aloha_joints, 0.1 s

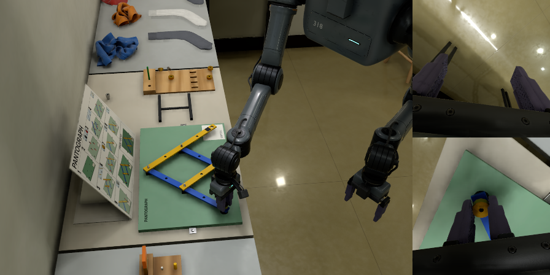R joints 22 -11 -24 60 8 -85 101, 514 -20 52, 0 0 -100, 99 11 0, 23. L joints -31 -3 9 130 14 -99 -23, 242 308 128, 0 0 -100, 0 100 0, 94. Torso joints 537. Base. Camera 1176 670 1220, -48 -56 -67, -76 65 0
[-0.548, -0.054, 0.157, 2.268, 0.237, -1.723, -0.397, 1.00, 0.384, -0.197, -0.415, 1.051, 0.145, -1.479, 1.768, 0.25, 0.537, 0.000, 0.000, 0.000]

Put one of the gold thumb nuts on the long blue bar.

[-0.548, -0.054, 0.157, 2.270, 0.237, -1.725, -0.397, 1.00, 0.384, -0.199, -0.416, 1.049, 0.162, -1.477, 2.228, 0.00, 0.536, 0.000, 0.000, 0.000]
